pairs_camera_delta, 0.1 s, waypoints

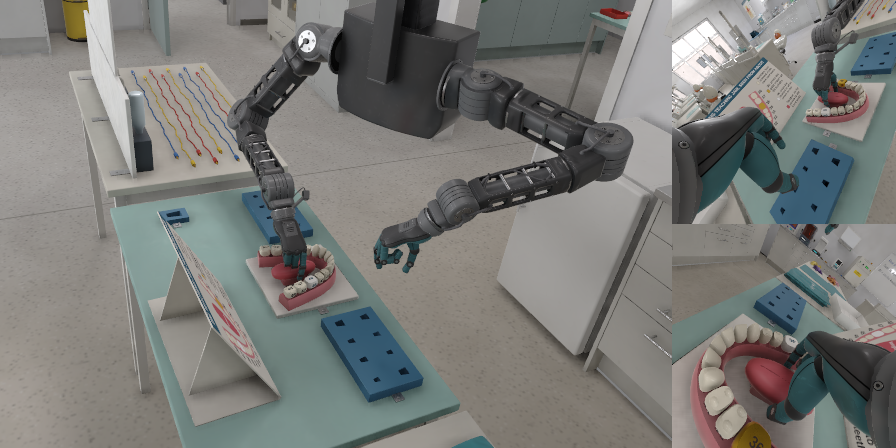R -113 118 1674, -9 83 55, 42 53 -73, 41, tips 15 8 124, 15 85 126, 6 44 64, -10 43 57. L 128 94 1402, -10 83 55, 99 14 -2, 28, tips 15 -17 125, 15 -77 125, 7 -44 74, -10 -40 66. Base. Camera 1082, 9 -83 -55

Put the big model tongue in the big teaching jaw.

R: position x=+1 y=-1 z=+0 rotation rx=+0.0 ry=-0.4 rz=-0.3 grip=-1 thumb thumb_x=+0 thumb_y=-1 thumb_z=+0 index index_x=+0 index_y=+0 index_z=+0 middle middle_x=+0 middle_y=+0 middle_z=+9 ring ring_x=+0 ring_y=-2 ring_z=+7 | L: position x=+0 y=+0 z=+1 rotation rx=+0.1 ry=+0.6 rz=+0.1 grip=-1 thumb thumb_x=+0 thumb_y=+0 thumb_z=+0 index index_x=+0 index_y=+0 index_z=+0 middle middle_x=+0 middle_y=+0 middle_z=+0 ring ring_x=+0 ring_y=+0 ring_z=-1
